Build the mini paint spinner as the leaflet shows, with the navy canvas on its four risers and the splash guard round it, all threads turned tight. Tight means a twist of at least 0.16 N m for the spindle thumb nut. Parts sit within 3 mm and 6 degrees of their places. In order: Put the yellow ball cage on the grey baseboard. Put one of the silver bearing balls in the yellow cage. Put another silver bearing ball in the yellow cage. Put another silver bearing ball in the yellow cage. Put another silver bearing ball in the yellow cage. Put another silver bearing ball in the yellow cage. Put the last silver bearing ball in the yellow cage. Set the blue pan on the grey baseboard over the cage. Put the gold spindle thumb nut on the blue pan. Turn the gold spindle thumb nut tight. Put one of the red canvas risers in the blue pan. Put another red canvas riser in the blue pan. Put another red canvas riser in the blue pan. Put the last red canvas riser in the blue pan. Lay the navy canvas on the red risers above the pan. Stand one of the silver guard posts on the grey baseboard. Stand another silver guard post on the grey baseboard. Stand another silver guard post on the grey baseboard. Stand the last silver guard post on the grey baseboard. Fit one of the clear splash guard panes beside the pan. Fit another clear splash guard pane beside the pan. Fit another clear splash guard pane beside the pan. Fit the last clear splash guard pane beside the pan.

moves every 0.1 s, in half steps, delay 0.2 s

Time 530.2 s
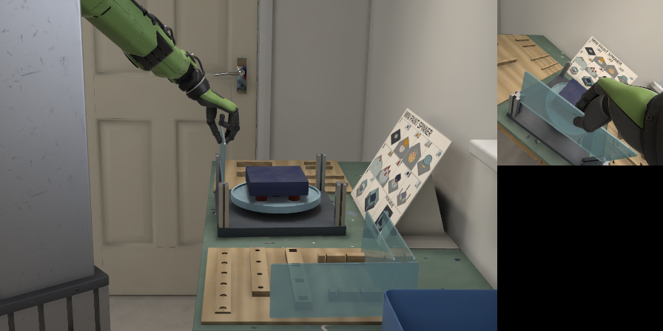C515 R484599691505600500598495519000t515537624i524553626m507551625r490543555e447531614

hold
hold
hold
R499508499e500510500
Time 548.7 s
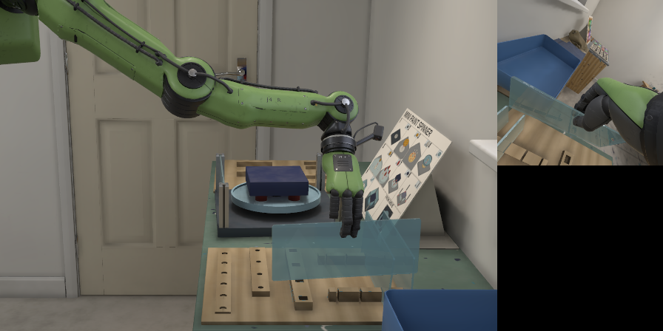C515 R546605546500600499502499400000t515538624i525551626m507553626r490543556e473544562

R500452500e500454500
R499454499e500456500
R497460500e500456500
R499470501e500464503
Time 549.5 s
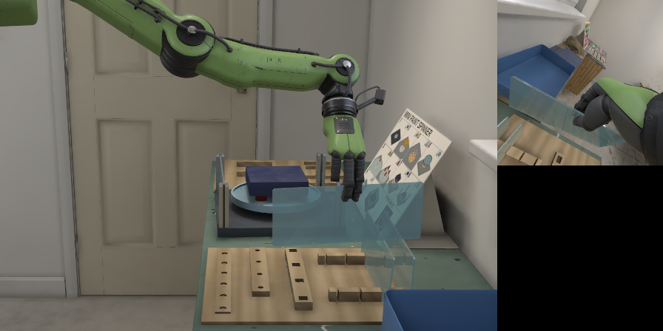C515 R546589546500600499502499400000t515538624i525551626m507553626r490543556e472526563

hold
R500496503500498500500
R500488518500494500500
R499480535500490500500
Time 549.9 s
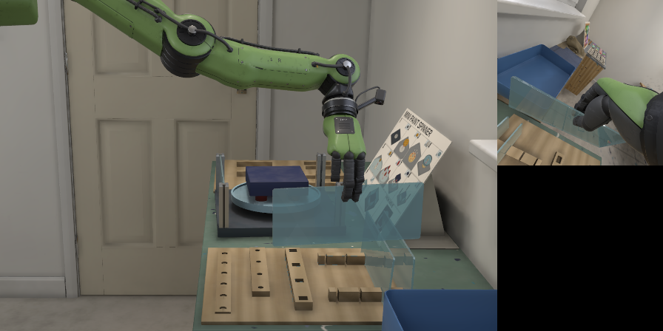C515 R546589546500600499502499400000t515538624i525551626m507553626r490543556e472526563

R500470554500482500500
R501464564500474500500
R499462565500468500500
R499464559500466500500
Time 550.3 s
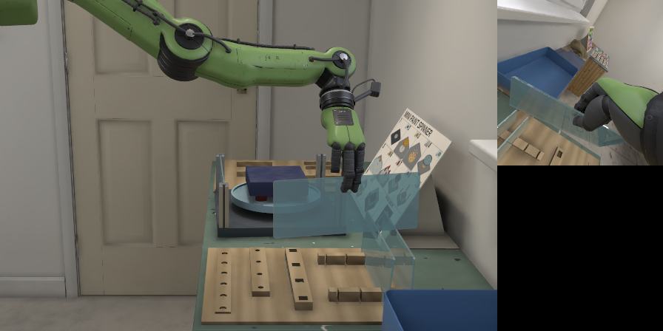C515 R546586553500600499510499400000t515538624i525551626m507553626r490543556e471529562

R500468557500466500500
R501470555501466499500
R501472555500466500500
R501470555500464500500
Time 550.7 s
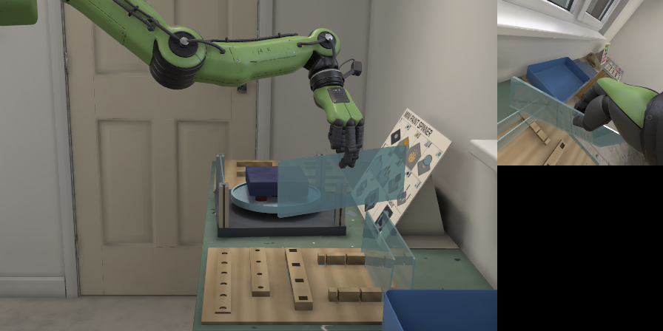C515 R546578566501600499534499406000t515538624i525551626m507553626r490543556e468532561

R501470555500464500500
R500468557501466499500t503513496i497493498
R501466558501466499500
R501466561500464500500
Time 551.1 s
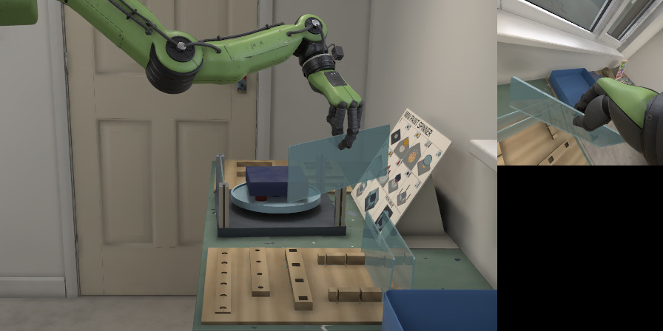C515 R546573576501600499555498416000t515538624i525551626m507553626r490543556e467534561

R501466564500464500500
R500464567501466499500
R500462569501466499500
R499462571500466500500
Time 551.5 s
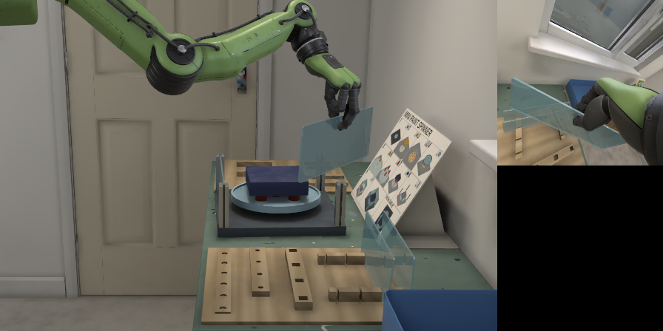C515 R546566588502600499575498434000t516538625i524551626m507553626r490543556e466535564

R500462569501468499500
R502464565501470499500
R500470551500476500500
R499480535500484500500
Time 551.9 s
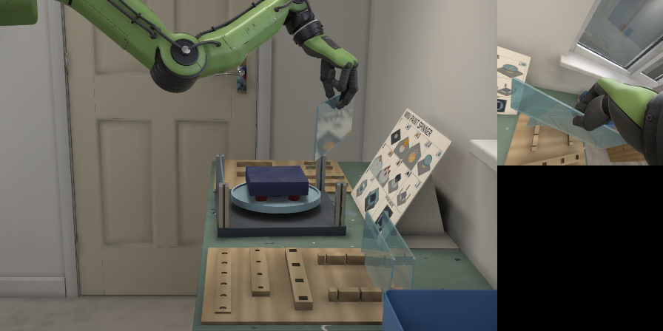C515 R546557604503600500590498457000t516538625i524551626m507553626r490543556e467535571

R500490518
hold
hold
hold
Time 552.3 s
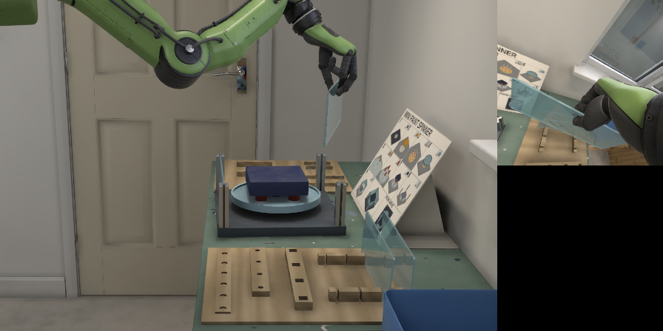C515 R546553612503600500595497469000t516538625i524551626m507553626r490543556e468534576

R499498501500500500500 B500500505
B500500519
R497498503 B500500537
R497500505 B500500548
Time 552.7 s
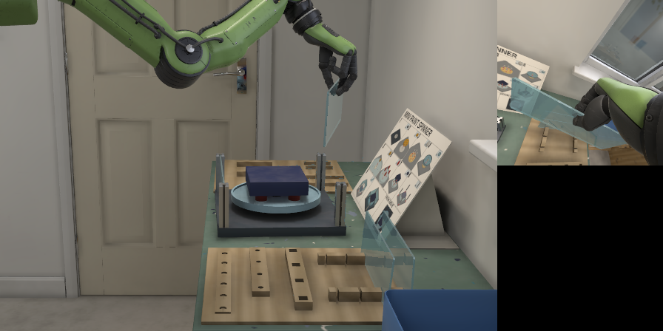C515 R546552613503600501595498469000t516538625i524551626m507553626r490543556e468534577

B500500548
B500500538
B500500520
R500496494 B507500504
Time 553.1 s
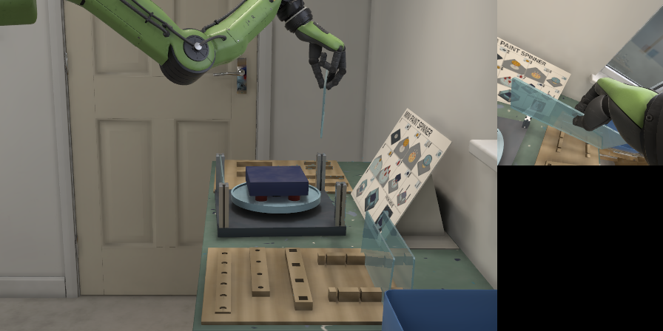C515 R543553633502600501598498480000t516538625i524551626m507553626r490543556e470534591

R502498493 B520500498
B535500498
B547500499
B555500500
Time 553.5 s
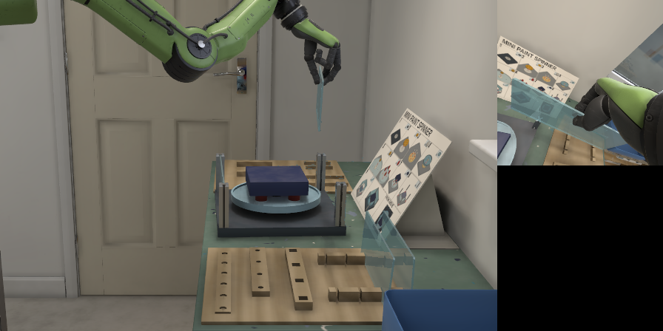C515 R542552644503600502599497485000t516538625i524551626m507553626r490543556e472534597

B556500500
R499496499 B551500499
B540500499
B526500500
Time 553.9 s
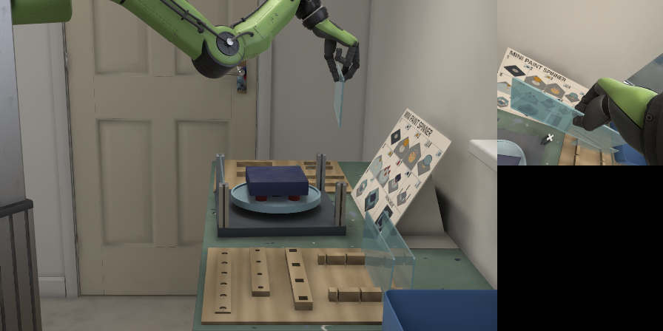C515 R555553662502600501599498485000t516538625i524551626m507553626r490543556e485534615

Rt502514495i498494497 B510500502
B501500513
B499500529
R494496500 B499500541
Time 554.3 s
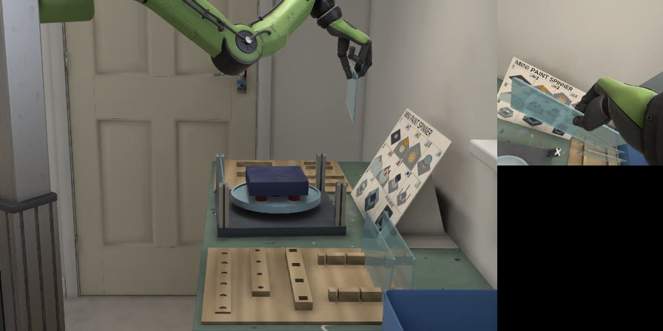C515 R564553674502600501599498485000t516538625i524551626m507553626r490543556e492534625

Ri499496499 B499500540
B500500527
hold
R500496492
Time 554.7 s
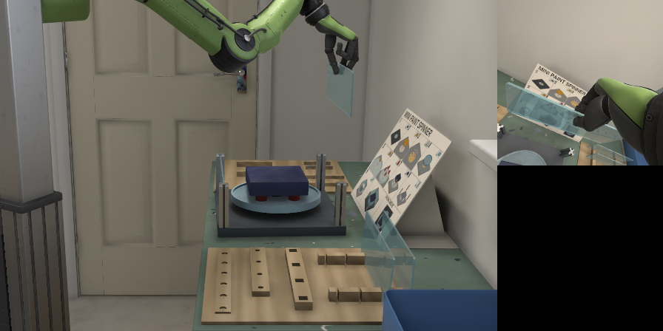C515 R558552688502600502600498494000t515537625i523550625m507553626r490543556e491534636

hold
hold
hold
hold
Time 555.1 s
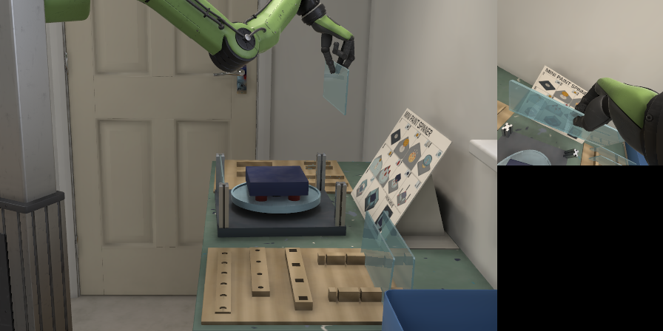C515 R556552694502600501600498497000t515537624i524551626m507553626r490543556e491534638

hold
hold
hold
R500504500e500506500
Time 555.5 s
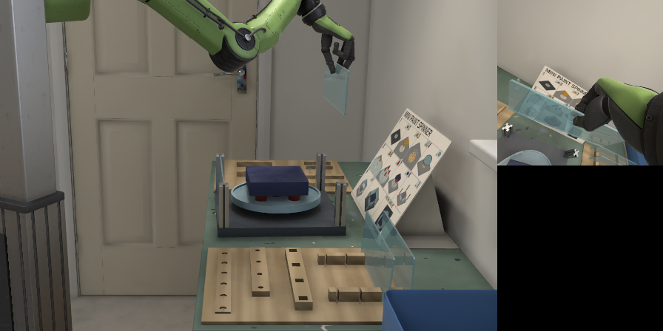C515 R556552694502600501600498497000t515537624i524551626m507553626r490543556e491534638

R499516501e500518500
R499530501e500530500
R500540500e500538500
R500550500e499544499
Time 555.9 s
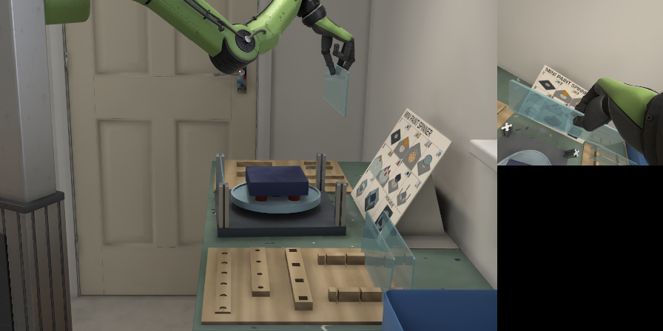C515 R556553694502600501600498497000t515537624i524551626m507553626r490543556e491536638

R500548500e499546499
R499546501e500544500
R499540501e500542500
R497540500e500542500
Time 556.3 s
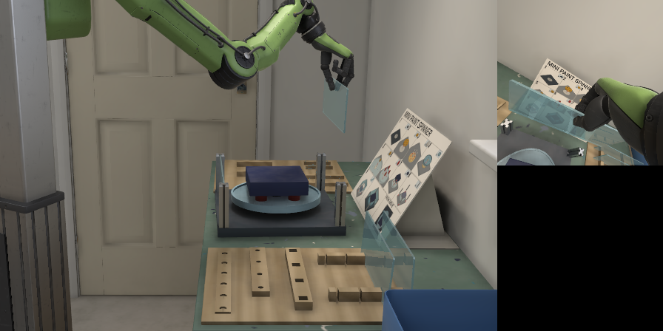C515 R556565694502600501600498497000t515537624i524551626m507553626r490543556e491545637

R499538499e500542500
R500538500e501540501
R500540500e500540500
R499540501e500540500
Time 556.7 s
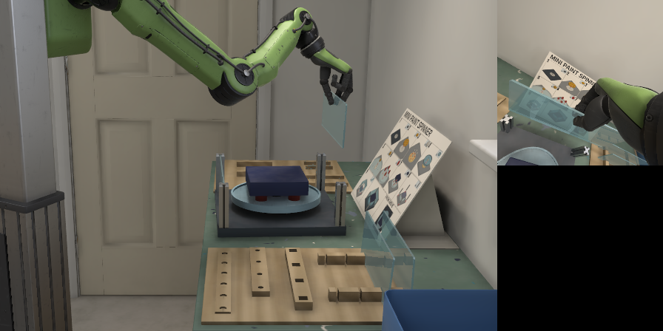C515 R556574694502600501600498497000t515537624i524551626m507553626r490543556e491555637

R499538501e500540500
R499536501e501540501
R500538500e501540501
R500532500e501538501
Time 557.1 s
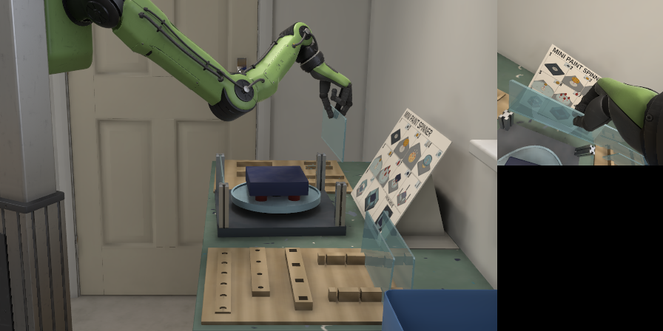C515 R556583694502600502600498497000t515537624i524551626m507553626r490543556e491563637

R500520500e503530503
hold
hold
hold
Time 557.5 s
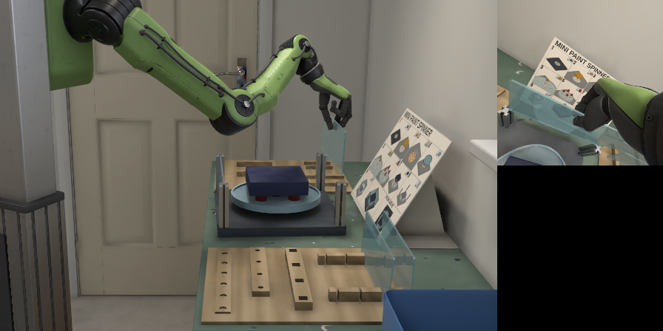C515 R556590694502600501600498497000t515537624i524551626m507553626r490543556e491571638

hold
hold
R496506501501502499500
R494508502506502498500
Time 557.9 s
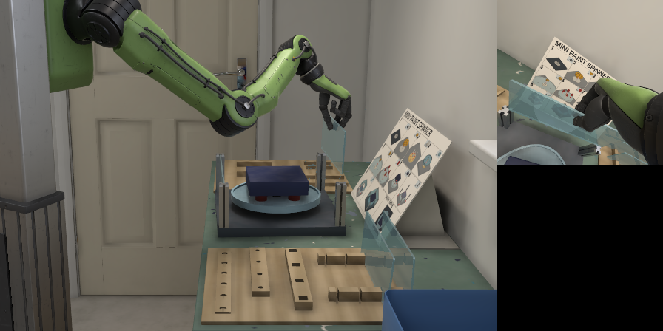C515 R556589694503600501600498497000t515537624i524551626m507553626r490543556e491572638

R494508502506502498500
R496506501506502498500
Ri499496499m499494497
hold
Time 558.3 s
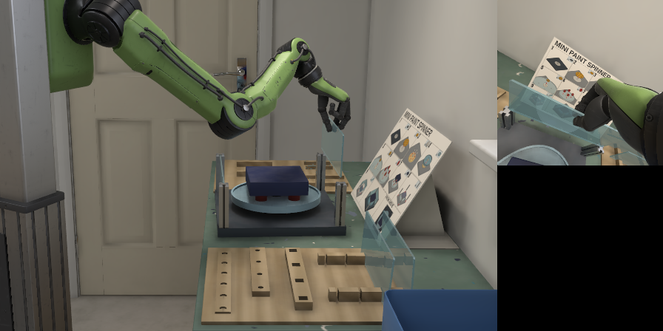C515 R555591694504600504600496495000t515537624i524551626m507553626r490543556e490573636

R500500500
hold
Ri498493497
R499498501
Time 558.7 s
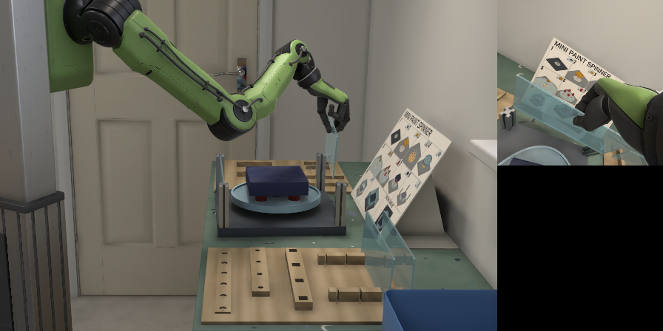C515 R555592695505600506600496495000t515538624i524552626m506553626r490543556e490574636

hold
hold
hold
hold
